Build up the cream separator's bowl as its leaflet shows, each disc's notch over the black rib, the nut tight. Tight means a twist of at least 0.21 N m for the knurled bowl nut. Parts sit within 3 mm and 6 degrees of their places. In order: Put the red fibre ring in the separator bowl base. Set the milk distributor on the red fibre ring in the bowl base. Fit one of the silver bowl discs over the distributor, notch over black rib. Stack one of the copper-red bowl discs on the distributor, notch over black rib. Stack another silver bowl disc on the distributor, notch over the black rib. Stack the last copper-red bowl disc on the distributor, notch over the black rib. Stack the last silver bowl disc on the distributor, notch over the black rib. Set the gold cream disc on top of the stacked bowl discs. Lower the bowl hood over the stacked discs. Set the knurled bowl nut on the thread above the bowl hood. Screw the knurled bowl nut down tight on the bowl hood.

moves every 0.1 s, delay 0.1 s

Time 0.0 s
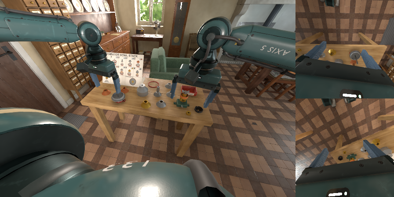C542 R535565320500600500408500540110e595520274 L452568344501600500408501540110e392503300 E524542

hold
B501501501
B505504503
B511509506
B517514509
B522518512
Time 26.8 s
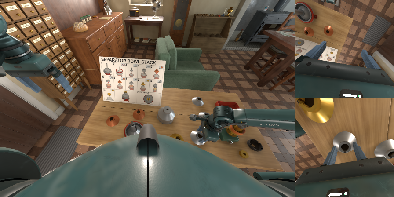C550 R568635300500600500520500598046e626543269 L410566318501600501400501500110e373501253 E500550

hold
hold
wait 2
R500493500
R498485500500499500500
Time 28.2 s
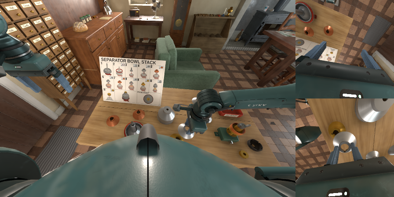C550 R543614301501600500510500600037e614537288 L410566318500600501400500500110e373501253 E500550

R444478505500494500500
R444479505500494500500
R443478504500494501500e446489529
R444478504500494501500e447489523
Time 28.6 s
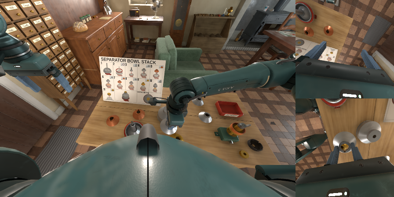C550 R519605303501600500501500600037e593534306 L410566318500600501400500500110e373501253 E500550

R446479504500494501500e449490518
R449481504500494500500e450490513
R462485503500496500500e464494508
R476491502500497500500e476496503
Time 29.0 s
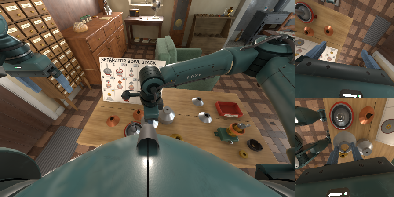C550 R497596304500600500492500600037e571530314 L410566318500600501400500500110e373501253 E500550

R489495501e489497501
hold
hold
hold
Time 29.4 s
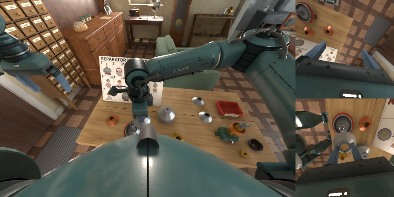C550 R490593305500600500489500599037e564528315 L410565318501600501400501500110e373501252 E500550

hold
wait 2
R494500500
R487501499
R477504498500500501500
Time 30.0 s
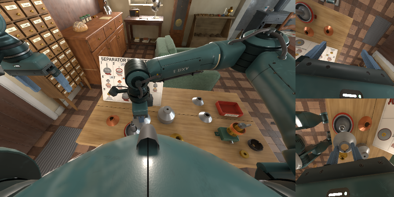C550 R490593305500600500489500599037e564528315 L410565318501600501400501500110e373501252 E500550

R472508498
R478519498
R489529499
R497532500
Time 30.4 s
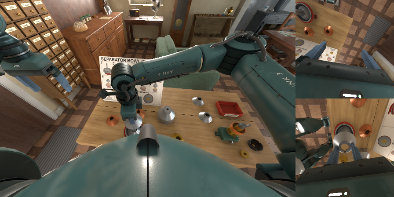C550 R480597304500600500489500599037e554531315 L410565318501600501400501500110e373501253 E500550

R499530500
R500526500
R500522500
R500521500
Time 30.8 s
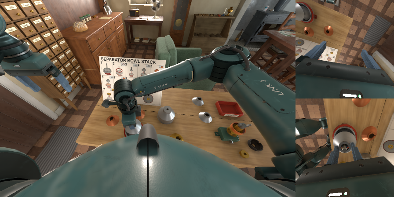C550 R479609304499600500490500599037e552538316 L410565318501600501400501500110e373501252 E500550

R500521500
R500521500
R500519500
R500515500
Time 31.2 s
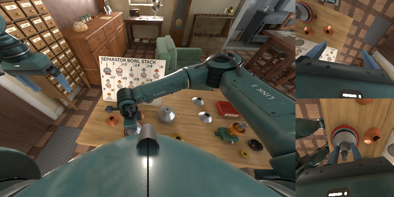C550 R479618304500600500490500599037e551543315 L410565318501600501400501500110e373501252 E500550

R500509500
R500505500
hold
hold
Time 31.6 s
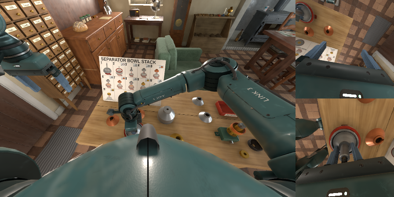C550 R479623304499600500490500599037e551546315 L410565318501600501400501500110e373501252 E500550

R500501500500500500519
hold
hold
hold
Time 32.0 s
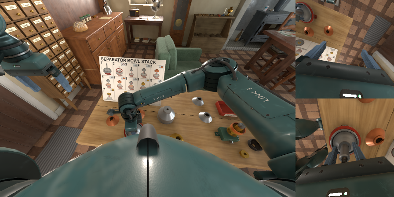C550 R479623304499600500490500599051e551546315 L410565318501600501400501500110e373501252 E500550

hold
hold
R500496500
R500489500
R501478500500501500500
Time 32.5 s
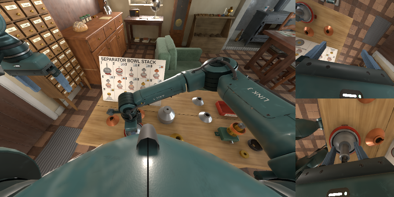C550 R479622304499600500489500599056e551545315 L410565318501600501400501500110e373501252 E500550

R501465500
R507457502500502500500
R518457505500504499500
R534470509500505499503
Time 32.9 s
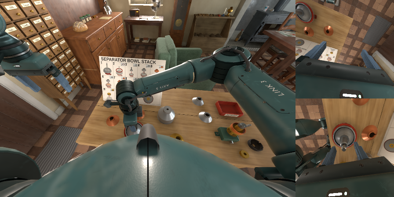C550 R481607304499600500492500600056e554538316 L410565318501600501400501500110e373501252 E500550

R549490512500505500500
R558506514500506500500
R561513515499506500500e559500485
R561514515499506500500
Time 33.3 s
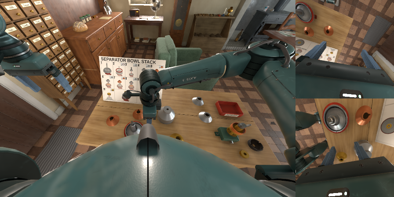C550 R502604310499600500500500600059e573534313 L410565318501600501400501500110e373501252 E500550

R561514514500506499500
R561514514500506499500
R561514515500506499500
R561514515500506499500
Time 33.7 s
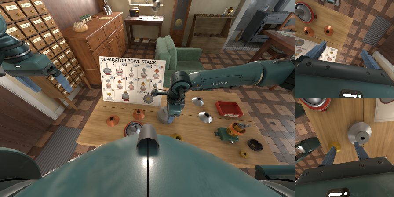C550 R527610316499600500509500600059e596535304 L410566318501600501400501500110e373501253 E500550

R561514515500506500500
R560513515500506500500e535500465
R561513514500507499500e528500467
R561513515500507499500e524502468
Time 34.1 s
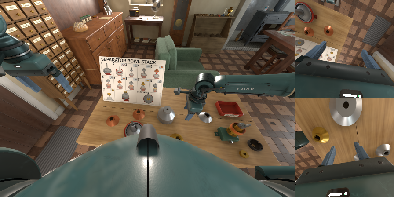C550 R552615323499600500518500598059e614537289 L410566318501600501400501500110e373501253 E500550

R561514515500506499500e520503471
R559513515500506500500e516503474
R558513514500506500500e512503479
R549511511500505500500
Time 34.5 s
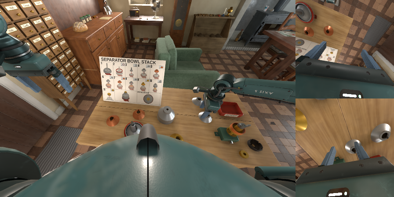C550 R578621329499600500527501596059e622538277 L410566318501600501400501500110e373501253 E500550

R534507508501503499500
R519504505
R507501502500501499500
hold
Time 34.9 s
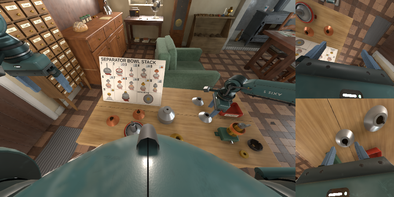C550 R590624332500600500531500595059e625539272 L410566318501600501400501500110e373501253 E500550

R500500500
hold
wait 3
L498501500
L495502499500499500500
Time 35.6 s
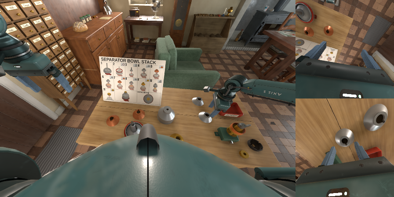C550 R590624332500600500531500595059e625539272 L410566318501600501400501500110e373501253 E500550

L491504498501498499500e496505493
L488505498501497498500e495506490
L485508497501496498500e494509489
L483510497501495498500e492513488
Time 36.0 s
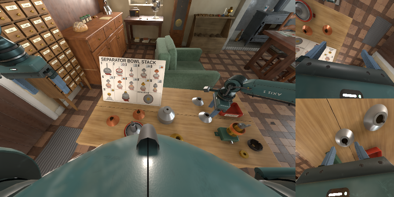C550 R590624332500600500531500595059e625539272 L406567317502600502400502496110e371503250 E500550

L483513496501496498500e491516487
L483516495501496497500e491519487
L485520494501496496500e491522486
L487524494500497495500e491525487
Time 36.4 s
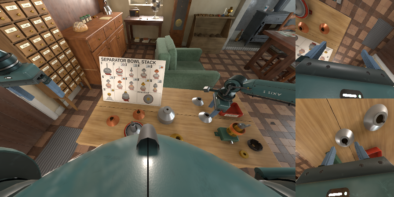C550 R590624332500600500531500595059e625539272 L398574315506600503401507490110e368510245 E500550

L491527495500498495500e492529491
L496530496500499495500e493530494
L501533498500501495500e494532498
L507535499499503494500e495535502
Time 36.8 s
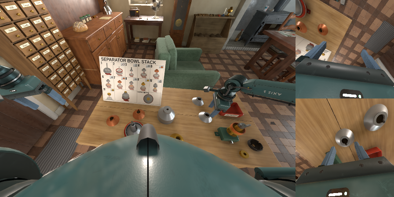C550 R590624332500600500531500595059e625539272 L395585313514599504402514488110e364521240 E500550

L514536501499505494500e496537506
L521535503500506495500e499536510
L527534505500508495500e501535515
L531532506500511496500e503530520
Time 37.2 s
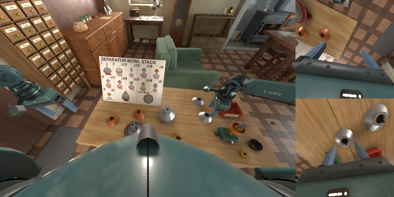C550 R590624332500600500531500595059e625539272 L402600314522597502403522495110e363536243 E500550

L534529509501513497500e506526526
L536526509501514499500e507523527
L537523508501515500500e509520529
L536520508501516501500e511515532
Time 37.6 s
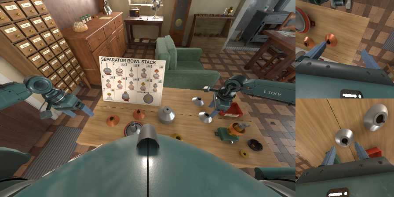C550 R590624332500600500531500595059e625539272 L417612318526597498404526514110e365548252 E500550

L534517508502517502500e512509533
L532514508503517504500e513506533
L528512508503517505500e514503532
L524510507503516506500e514499530
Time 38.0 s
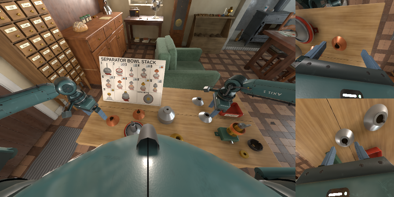C550 R590624332500600500531500595059e625539272 L431619321520598495410521538110e370553266 E500550

L519508507503515506500e513496527
L516506506503514506500e512492525
L512504506503512506500e512492522
L508503506503510506500e510491518
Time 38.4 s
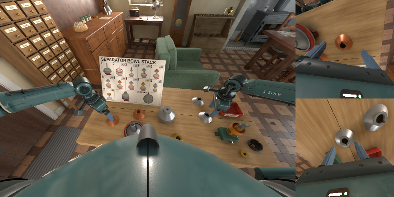C550 R590624332500600500531500595059e625539272 L438622324510599496419511557110e376551278 E500550

L506503505503509506500e509493515
L504502505503508505500e507492512
L503501503502506504500e506495509
L501500503501504503500
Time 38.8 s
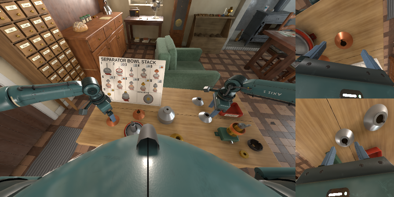C550 R590624332500600500531500595059e625539272 L441623326502600499426502567110e380548285 E500550

hold
hold
L500501500500500500460
L500501500500500500460
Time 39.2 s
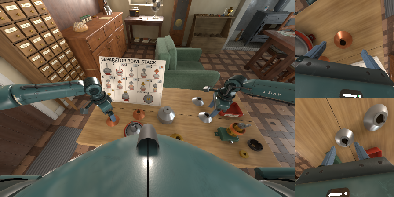C550 R590624332500600500531500595059e625539272 L441623327500600500428500569110e381548287 E500550

L500500500500500500460
L500500500500500500460
L500500500500500500466
hold
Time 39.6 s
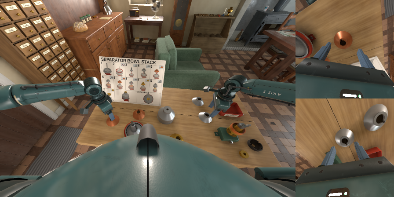C550 R590624332500600500531500595059e625539272 L441623327500600500428500569078e381548287 E500550

hold
hold
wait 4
L502505499
L503512498
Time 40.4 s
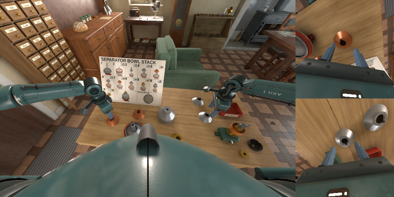C550 R590624332500600500531500595059e625539272 L441623327500600500428500569058e381548287 E500550

L504521498
L503526499e506508505
L502523499
L501515500
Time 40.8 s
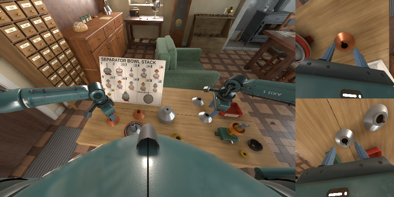C550 R590624332500600500531500595059e625539272 L442631326500600500428500569058e383551288 E500550

L501508500
L500503500
hold
L500499500500500500470
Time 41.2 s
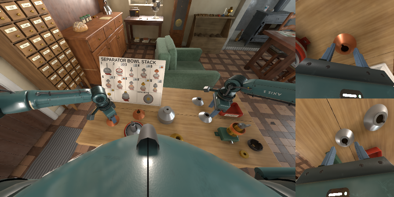C550 R590624332500600500531500595059e625539272 L443635326500600500428500569058e384552289 E500550

hold
hold
L500500500
hold
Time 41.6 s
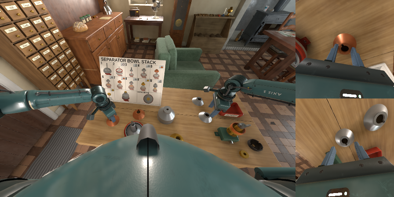C550 R590624332500600500531500595059e625539272 L443635326500600500428500569038e384552289 E500550

hold
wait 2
L500493500500498500500
L501484499501494500500
L506470498501484500500
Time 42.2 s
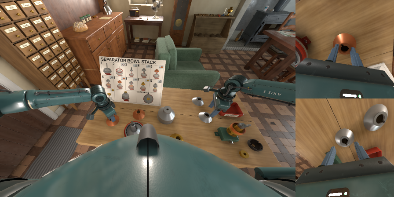C550 R590624332500600500531500595059e625539272 L443633326500600500426500568037e384552289 E500550

L512461494500475500500
L519458492500467500500
L524462489500462500500e506490509
L527465488500459500500e510490513
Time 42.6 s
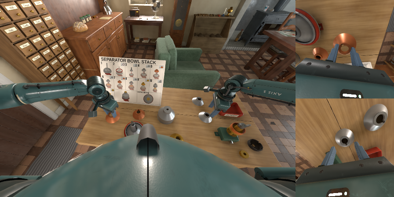C550 R590624332500600500531500595059e625539272 L449618323500600501406500535037e383548289 E500550

L528468488500459499500e512490514
L527469488500459499500
L527469487500459500500
L527470487500460500500
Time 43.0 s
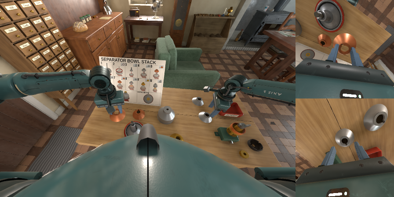C550 R590624332500600500531500595059e625539272 L460604318500600501403500477037e387544294 E500550

L525473489500462500500
L519480492500471499500
L512487495500482499500
L505494497499491500500
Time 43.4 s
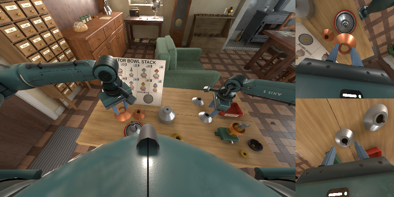C550 R590624332500600500531500595059e625539272 L469594314500600501424501435037e394541300 E500550

hold
hold
L500500501
hold
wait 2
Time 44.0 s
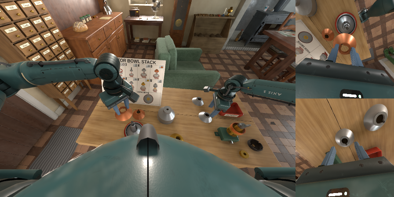C550 R590624332500600500531500595059e625539272 L470593313500600500427500432037e396541301 E500550

R499505500 L504500496
R498512500 L509501491
R498520500 L517502485
R499524500 L522504481500500499500e518500511
R500521500 L520513482
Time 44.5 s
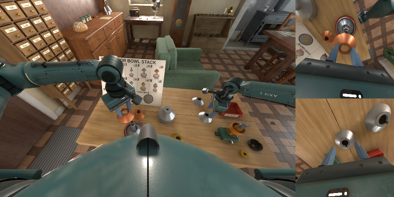C550 R590628332500600500531500595059e624540274 L473593310500600500427500432037e399541303 E500550

R500514500500500500469 L514523488
R499506501 L507531494
L503533498
R500500500 L500528499
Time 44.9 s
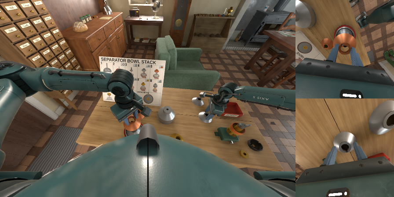C550 R590635332500600500531500595048e623543276 L480602305501600500427500432037e404546306 E500550

L500523500
L499520500
L500520500
L500520500
